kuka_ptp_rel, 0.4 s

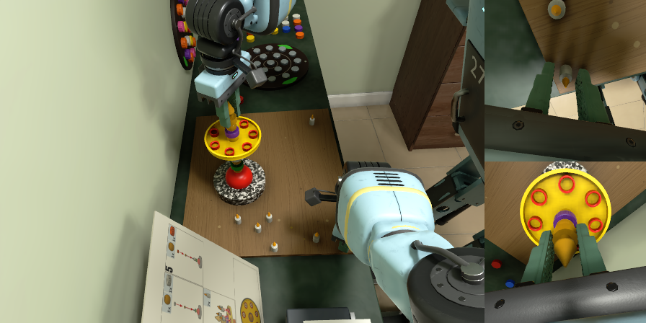R joints 112 6 -89 59 -87 94 -97, 577 -28 1065, 0 0 -100, 50 87 0, 26. L joints 112 31 -126 123 73 -60 -115, 341 142 852, 0 0 -100, -50 -87 0, 25. Torso joints 476. Base. Camera 498 485 1535, 8 -64 -77, -100 -3 -8

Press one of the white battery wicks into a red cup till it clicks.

R: PTP_REL {A1 -0.12, A2 0.00, A3 -0.06, A4 -0.19, A5 -0.06, A6 -0.10, A7 -0.20}
R: GRIP(0.0)
L: PTP_REL {A1 -0.01, A2 -0.05, A3 0.02, A4 -0.11, A5 0.09, A6 0.01, A7 -0.09}
L: GRIP(0.0)
